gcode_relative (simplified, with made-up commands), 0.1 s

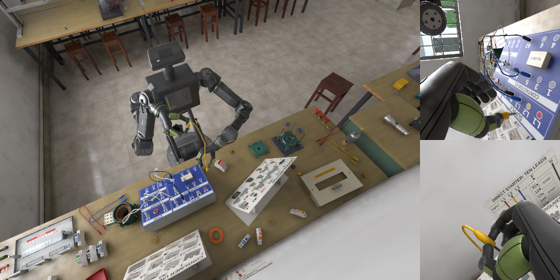R 521 -61 1404, 55 80 -24, 82 -57 0, 0, tips 20 36 106, 19 56 107, 6 45 63, -10 43 56, -22 42 50. L 541 -30 1056, 58 -46 -67, 59 80 -3, 25, tips 15 -27 125, 21 -67 126, 4 -67 126, -12 -67 122, -28 -69 109. Base. Camera 943 -153 2018, -47 19 -86, 44 90 -4

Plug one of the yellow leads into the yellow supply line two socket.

T1 G91 G1 X0.0 Y0.0 Z0.0 A0.0 B0.0 C0.0 S0.3
T2 G91 G1 X0.0 Y0.0 Z0.0 A0.0 B0.0 C0.0 S24.5
